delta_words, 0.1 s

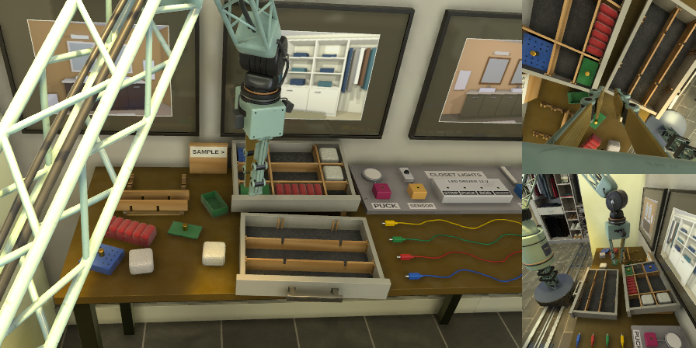R 34 718 957, 0 100 -1, 34 -1 -94, 26. Camera 1633, 4 58 81, 100 -7 0

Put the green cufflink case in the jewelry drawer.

R left 44 down 7 away 24 ccw 5 open 1
